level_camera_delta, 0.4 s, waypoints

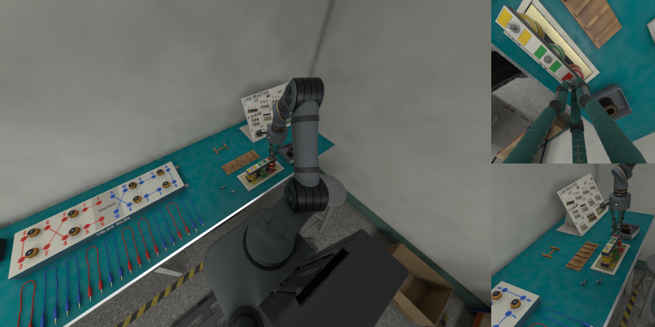R 153 711 610, 0 100 1, -57 -1 83, 17. Camera 828, 0 79 61, 100 0 0

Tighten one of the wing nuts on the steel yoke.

R500500500500503500521
